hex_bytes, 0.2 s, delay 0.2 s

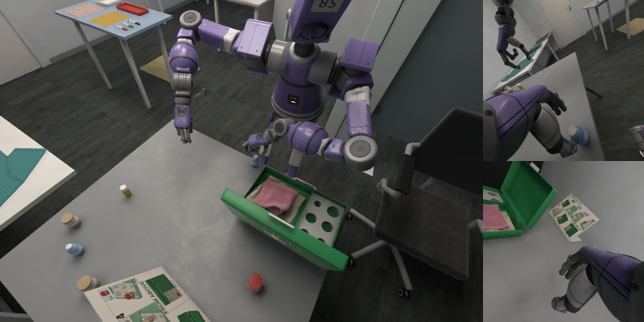R -222 697 679, -1 100 0, -8 0 -100, 44, tips 15 17 124, 24 76 125, 6 77 125, -10 40 66. L 78 795 674, 0 100 1, 97 0 -22, 60, tips 15 -9 124, 24 -84 125, 6 -85 126, -10 -40 66. Base. Camera 1648, 1 79 61, 100 -1 0

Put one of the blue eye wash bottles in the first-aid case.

8008008008008008008918008008008008008008008008008008008008028059288008008008398017E580080082A8007FF82E803800800800800800800
